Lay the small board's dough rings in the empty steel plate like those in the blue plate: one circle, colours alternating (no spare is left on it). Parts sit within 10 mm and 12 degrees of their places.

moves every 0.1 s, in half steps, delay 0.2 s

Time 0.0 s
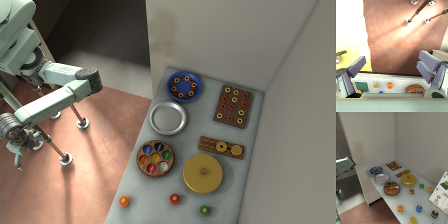C564 R362803351491599495529507595120e420777419

hold
B504499500
B513496500
B525491500
B537487499
B548484499
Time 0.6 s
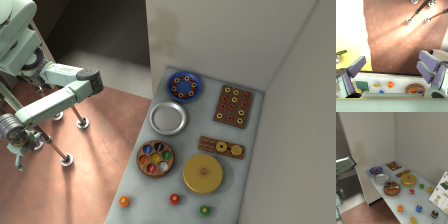C564 R365803349491599495529507595120e421777418

B555482499
B560480500
B560480500
B557480499
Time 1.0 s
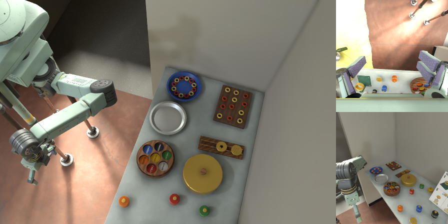C564 R381803334491599495530507595120e436777404

B553482499
B545485499
B535488500
B523492500
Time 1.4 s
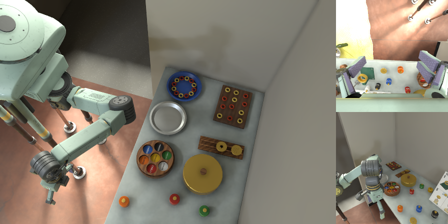C564 R400804316491599496530507595120e456777386

B511496500
hold
hold
hold
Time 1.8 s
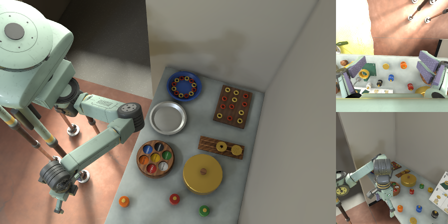C564 R407803310491599496530507595120e464777378

hold
hold
hold
R509502500499494502460
R523504498498486504460
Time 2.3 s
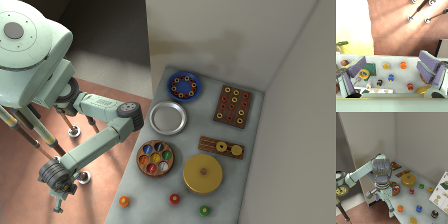C564 R406803311491599495530507595120e464777379

R538506499496478504460
R549506500495472506460
R560508501494466508460
R566510502494464508460
